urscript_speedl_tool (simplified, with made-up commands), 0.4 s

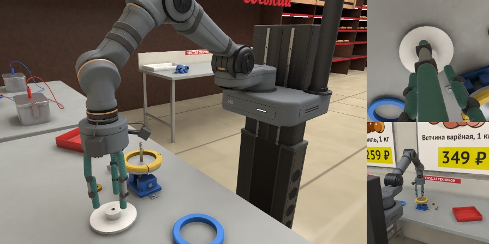R -170 382 518, 1 100 -1, -85 1 53, 58. Base. Camera 444, 0 34 94, 100 -1 0

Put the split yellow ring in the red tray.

speedl(in_tool([-0.055, 0.009, -0.206, -0.02, 0.00, -0.10]), a=5)
rq_move(28)
set_base([0.000, 0.000, 0.000])
